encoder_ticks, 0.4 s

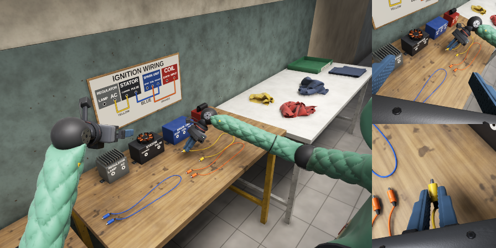R joints 54 29 -42 75 -98 78 -50, 963 -150 77, 14 64 -75, 98 -21 0, 13. L joints 51 51 -19 118 -98 71 -1, 758 268 436, 60 -66 -46, -75 -66 -3, 110. Torso joints 675. Camera 35 482 830, 72 -50 -47, -59 -80 -6
2666,2375,1573,2900,937,2938,1485,13,2625,2628,1834,3391,936,2856,2031,110,675

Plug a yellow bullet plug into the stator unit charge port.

2653,2354,1561,2969,792,2852,1744,0,2625,2628,1834,3391,936,2856,2031,110,675
